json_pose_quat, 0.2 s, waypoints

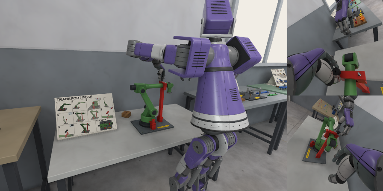R 453 -234 391, -2 -3 -100, 42 91 -3, 41, tips 15 19 124, 24 75 125, 6 75 126, -10 40 66. L 506 -4 392, 0 0 -100, -51 86 0, 20, tips 15 -30 124, 24 -65 125, 6 -64 124, -10 -42 56. Base. Camera -552 679 614, 86 -43 -29, -43 -90 4
{"right": {"position": [0.453, -0.234, 0.391], "rotation": [0.005, -0.216, -0.976, 0.016], "gripper": 0.041, "thumb": [0.015, 0.019, 0.124], "index": [0.024, 0.075, 0.125], "middle": [0.006, 0.075, 0.126], "ring": [-0.010, 0.040, 0.066]}, "left": {"position": [0.506, -0.004, 0.392], "rotation": [0.002, -0.263, 0.965, 0.001], "gripper": 0.020, "thumb": [0.015, -0.030, 0.124], "index": [0.024, -0.065, 0.125], "middle": [0.006, -0.064, 0.124], "ring": [-0.010, -0.042, 0.056]}, "base": [0.000, 0.000, 0.000]}

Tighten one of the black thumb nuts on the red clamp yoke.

{"right": {"ring": [-0.010, 0.041, 0.065]}, "left": {"position": [0.507, -0.004, 0.392], "rotation": [0.002, -0.091, 0.996, 0.001], "gripper": 0.005, "thumb": [0.016, -0.045, 0.119], "index": [0.023, -0.056, 0.123], "middle": [0.006, -0.058, 0.122], "ring": [-0.010, -0.041, 0.057]}}
